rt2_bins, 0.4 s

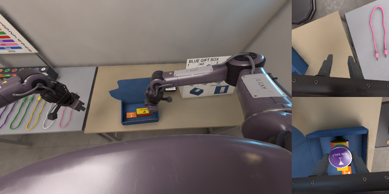R 413 -77 113, 11 4 -99, -99 4 -11, 51. L 429 332 194, 15 4 -99, 49 86 11, 35. Base. Camera 123 -7 773, 49 -6 -87, -13 -99 0

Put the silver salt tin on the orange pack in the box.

0 131 213 123 132 131 130 161 128 128 128 128 128 128 174 128 128 128
